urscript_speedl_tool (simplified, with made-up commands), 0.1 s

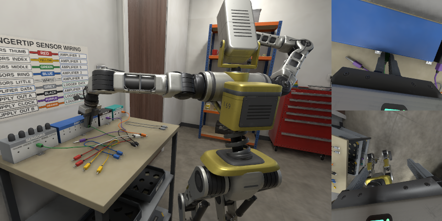R 421 36 987, 0 100 0, 98 0 19, 110. L -418 334 858, -27 96 11, 38 0 93, 12. Base. Camera 388, 1 27 96, 100 -4 0

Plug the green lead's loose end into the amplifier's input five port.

right: speedl(in_tool([0.000, 0.000, 0.000, 0.00, 0.00, 0.00]), a=5)
right: rq_move(0)
left: speedl(in_tool([0.005, 0.001, 0.001, 0.00, 0.00, 0.00]), a=5)
left: rq_move(255)
set_base([0.000, 0.000, 0.00])
